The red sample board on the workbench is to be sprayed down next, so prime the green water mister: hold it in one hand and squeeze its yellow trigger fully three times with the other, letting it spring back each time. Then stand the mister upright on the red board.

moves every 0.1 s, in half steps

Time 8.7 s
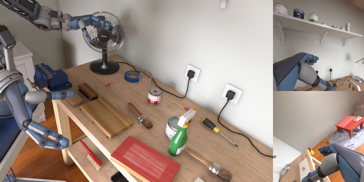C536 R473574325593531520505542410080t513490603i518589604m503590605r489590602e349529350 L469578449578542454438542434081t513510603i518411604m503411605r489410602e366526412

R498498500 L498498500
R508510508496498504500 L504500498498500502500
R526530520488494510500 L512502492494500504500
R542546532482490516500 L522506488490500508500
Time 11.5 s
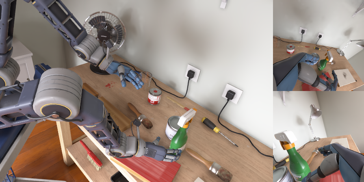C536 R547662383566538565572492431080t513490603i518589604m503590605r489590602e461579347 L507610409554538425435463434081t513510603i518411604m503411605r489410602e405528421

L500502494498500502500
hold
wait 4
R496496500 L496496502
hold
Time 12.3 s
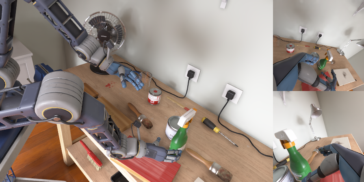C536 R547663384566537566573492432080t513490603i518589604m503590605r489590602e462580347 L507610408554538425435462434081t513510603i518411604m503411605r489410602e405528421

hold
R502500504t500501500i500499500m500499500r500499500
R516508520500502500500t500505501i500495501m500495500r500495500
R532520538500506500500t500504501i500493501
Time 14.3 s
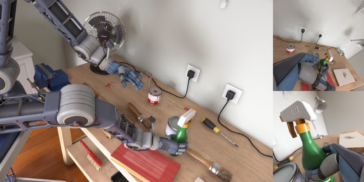C536 R563672399569537563570492429049t513504605i518567605m504565606r490564602e467598360 L507610409554538425435462434081t513510603i518411604m503411605r489410602e405528421

Rt501526497i500485498m500494498
Rt503543489i500476494m500489496r500494499
Rt504546485i499475492m500487495r500492498
Rt504547483i499473491m500485495
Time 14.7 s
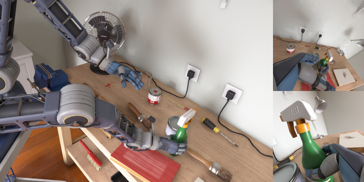C536 R563672399568537563570492429044t513507605i518564605m503564605r489563602e467598360 L507610409554538425435462434081t513510603i518411604m503411605r489410602e405528421

hold
hold
R498476500r501492498 L500500496500502504500
R496450498 L502500494500504508500
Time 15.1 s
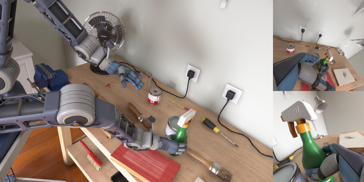C536 R563672399568537563570492429043t513508605i517564605m503564605r489563602e467597360 L507610409554538425435462434081t513510603i518411604m503411605r489410602e406528421

R488422492 L504500492500504512500
R474416484 L506502490502504514500
R456424474 L506502490504504514500
R440444466 L506502492504502512500
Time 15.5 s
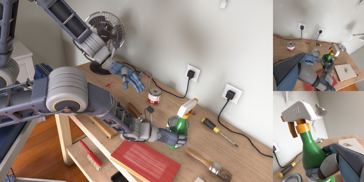C536 R558655396569537563570492429043t513508605i517564605m503564605r489562602e462581356 L509611406547544423437456436081t513510603i518411604m503411605r489410602e407528422

R426468458500502500500 L506502492506500510500
R420486454 L506502490508500508500
R422496454 L504502490508498508500
R428500458500500500500 L506500492508498506500
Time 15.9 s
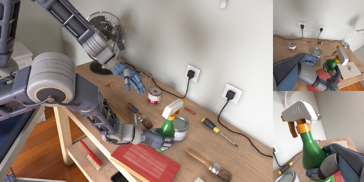C536 R541652387569537562569492428043t513508605i517564605m503564605r489562602e457570350 L510612405544551426440455433081t513510603i518411604m503411605r489410602e408529422

R436500462500502500500 L506502490510498504500
R444500468 L506502488512496502500
R454500474 L508504486512496498500
R464498480t503546483m501485496 L510506484512496496500
